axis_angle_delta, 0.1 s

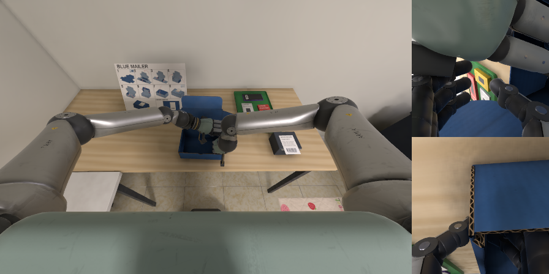R 498 -86 36, 41 -2 -91, 3 100 0, 6, tips 0 -11 142, 23 14 145, 0 13 145, -23 12 145. L 541 -93 120, 1 -88 -47, 16 47 -87, 22, tips 0 21 145, 23 -19 146, 0 -19 147, -23 -19 147. Base. Head 0 56. Camera 127 0 698, 56 0 -83, 0 -100 0

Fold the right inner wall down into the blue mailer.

right position: 0.0 0.0 -0.1; rotation: -0.82 -0.48 -0.32 0.1; gripper: 0.0; thumb: 0.0 2.0 -1.1; index: 0.0 -1.4 -0.5; middle: 0.0 -1.2 -0.5; ring: 0.0 -1.1 -0.5
left position: 0.0 -1.1 -1.3; rotation: 0.15 -0.28 0.95 0.2; thumb: 0.0 0.0 0.0; index: 0.0 -0.1 0.0; middle: 0.0 0.0 -0.1; ring: 0.0 0.0 -0.1
base: 0.0 0.0 0.0
